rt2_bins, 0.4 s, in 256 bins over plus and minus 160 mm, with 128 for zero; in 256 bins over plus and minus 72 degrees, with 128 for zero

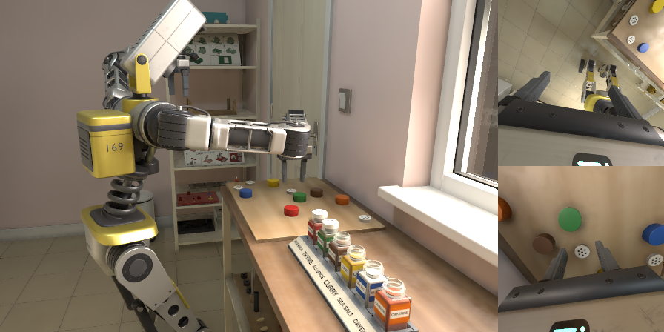R 515 -136 75, -1 0 -100, -90 43 1, 53. L 280 260 360, 0 0 -100, 0 -100 0, 110. Base. Camera -340 -1083 452, 56 79 -25, 82 -58 0

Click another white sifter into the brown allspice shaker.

0 140 147 125 128 128 127 132 128 128 128 128 128 128 0 128 128 128
